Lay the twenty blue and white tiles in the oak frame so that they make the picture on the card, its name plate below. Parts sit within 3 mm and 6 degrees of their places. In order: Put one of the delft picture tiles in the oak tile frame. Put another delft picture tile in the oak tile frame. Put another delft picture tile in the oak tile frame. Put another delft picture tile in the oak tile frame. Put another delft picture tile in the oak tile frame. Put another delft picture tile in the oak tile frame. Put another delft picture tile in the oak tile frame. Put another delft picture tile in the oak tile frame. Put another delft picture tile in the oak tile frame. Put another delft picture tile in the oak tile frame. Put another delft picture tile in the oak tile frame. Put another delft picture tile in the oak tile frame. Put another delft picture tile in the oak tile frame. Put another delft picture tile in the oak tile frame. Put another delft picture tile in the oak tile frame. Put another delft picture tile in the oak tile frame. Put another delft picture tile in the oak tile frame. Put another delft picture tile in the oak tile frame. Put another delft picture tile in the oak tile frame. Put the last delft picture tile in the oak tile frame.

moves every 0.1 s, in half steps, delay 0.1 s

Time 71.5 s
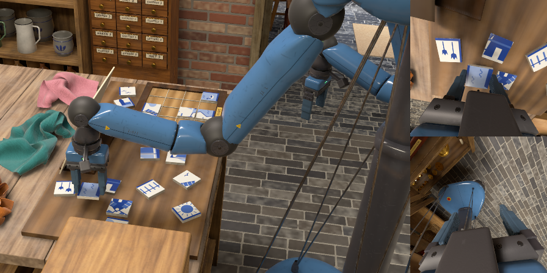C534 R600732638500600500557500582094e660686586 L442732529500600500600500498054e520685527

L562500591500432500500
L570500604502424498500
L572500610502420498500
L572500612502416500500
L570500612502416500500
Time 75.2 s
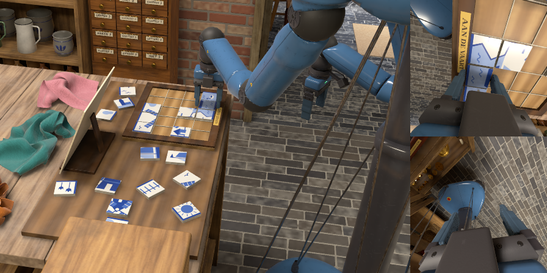C534 R600732638500600500557500582094e660686586 L515736647500600500401500514065e546682574

L500498500
L500492500
L500484498
L498480496
L496480488500498500500
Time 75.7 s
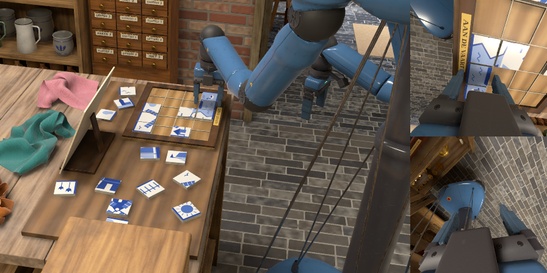C534 R600732638500600500557500582094e660686586 L515733647500600500401500514066e546682573

L487486470500496500500
L477494448502494500500
L466498423502492500500
L458500403502488500500
L452502389502486500500
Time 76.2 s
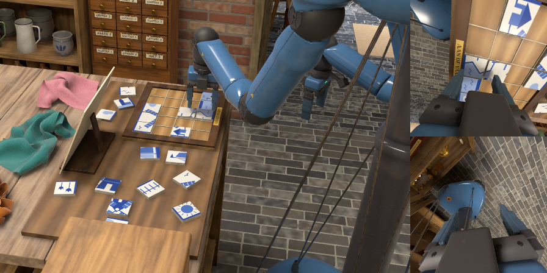C534 R600732638500600500557500582094e660686586 L508731631500600502400500507066e546688561

L449502383502486500500
L449502383500488500500
L447504383500486500500
L447504381500486500500
L447502381500486500500
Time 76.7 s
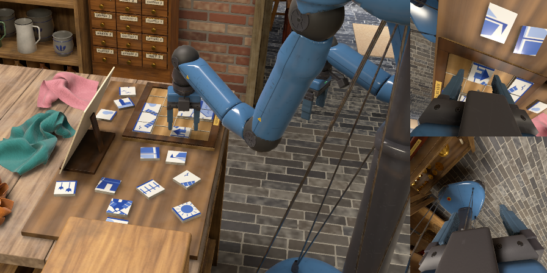C534 R600732638500600500557500582094e660686586 L494732598500600504400500494066e549694542

L445502383502486500500
L445502383502486502500
L445502381500488502500
L445502381500488500500
L441502383500486500500
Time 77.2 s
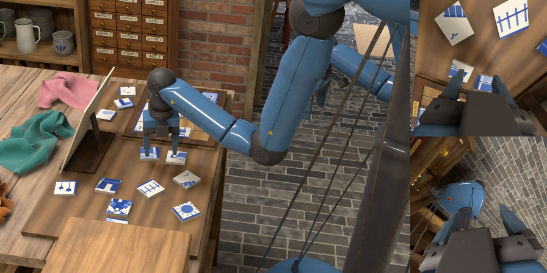C534 R600732638500600500557500582094e660686586 L479732566499600506402501481066e550696533

L439502385500486502500
L437500385500486502500
L436500387500486500500
L430500390500488500500
L422500396498488502500
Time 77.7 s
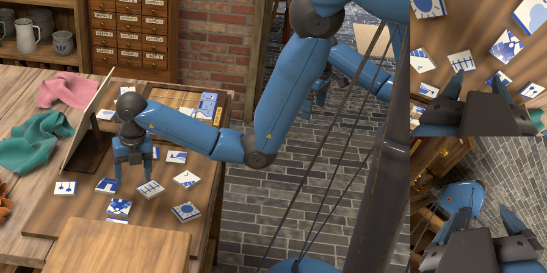C534 R600732638500600500557500582094e660686586 L462733535498600508405501469066e541694528

L410498412498490502500
L400496432498494500500
L393494468496500500500
L392494504494508500500
L403502542492522498500
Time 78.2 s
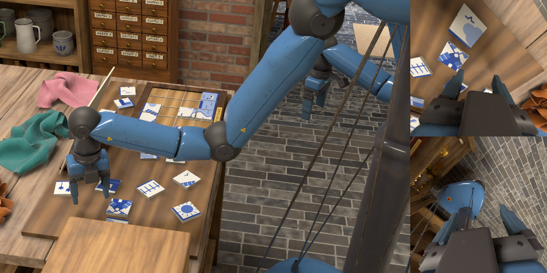C534 R600732638500600500557500582094e660686586 L436732522499600506406501466066e516683524

L419512568492532498500
L444512569494530500500
L463508557494526502500
L481502536496518502500
L492500518
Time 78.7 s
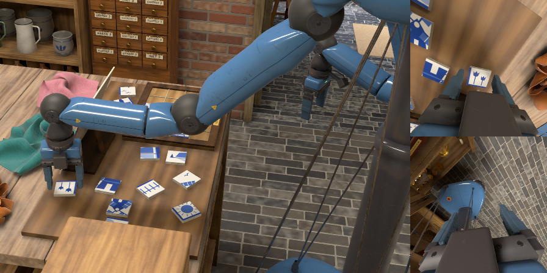C534 R600732638500600500557500582094e660686586 L423735536500600500401500490066e502672531

L496500506
L498500502
hold
L500500502500502500500
hold
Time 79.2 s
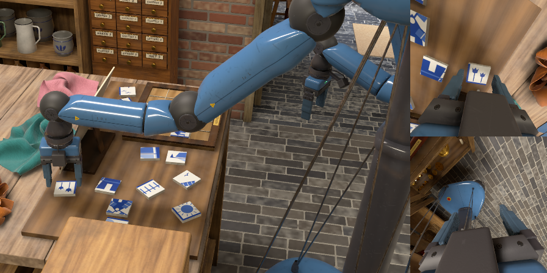C534 R600732638500600500557500582094e660686586 L422735537500600500400500491066e502672531

hold
hold
L502510500
L502520500
L502520500500502500500
L500516500
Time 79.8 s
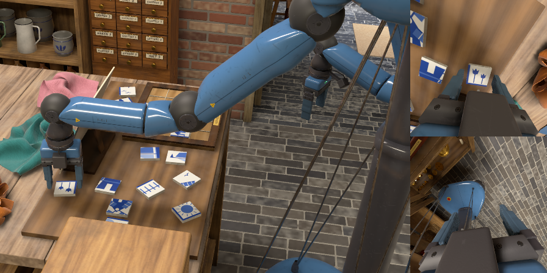C534 R600732638500600500557500582094e660686586 L422738537500600500400500492066e502672531

L500510500
L500504500500500500478
hold
hold
hold
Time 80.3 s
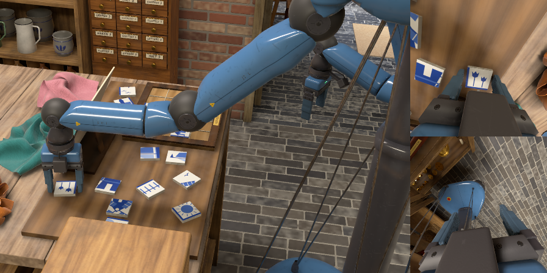C534 R600732638500600500557500582094e660686586 L422740537500600500400500492066e502671531

hold
hold
L500498500
L500484500
L500470500
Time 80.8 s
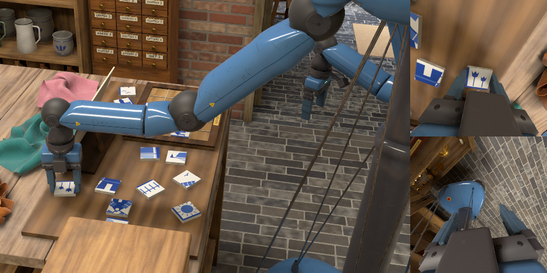C534 R600732638500600500557500582094e660686586 L422738537500600500400500492054e502672531

L502466496
L502466488
L503474470502502500500
L505484450506506500500
L516492430506514500500
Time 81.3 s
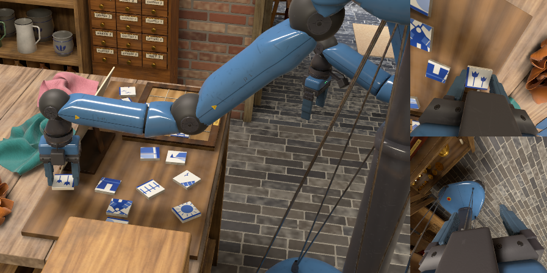C534 R600732638500600500557500582094e660686586 L423731531500600502400500494054e503673528

L530496421506522500500
L551500439506532500500
L565500467504540500500
L580502508502546498500
L589502544500552498500
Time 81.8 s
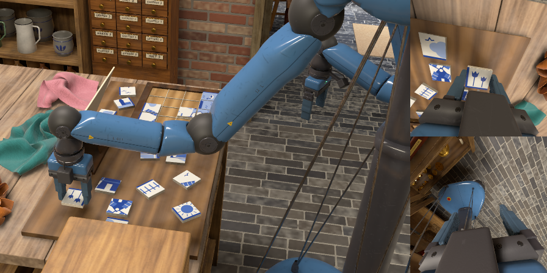C534 R600732638500600500557500582094e660686586 L435731518501600506402499522054e512680522

L592502572498554500500
L588502588498552500500
L584500594498548500500
L582500598500546500500
L580502600500546500500
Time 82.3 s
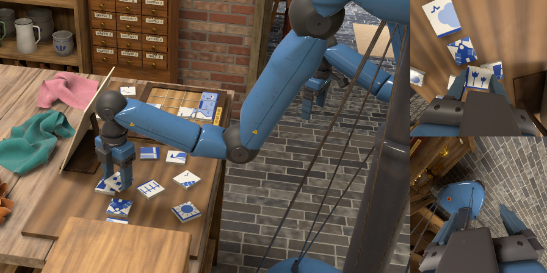C534 R600732638500600500557500582094e660686587 L461731542503600504427499568054e537693530

L578502602498546500500
L576500604498546500500
L576500604500544500500
L576500604500544500500
L574500604500544502500
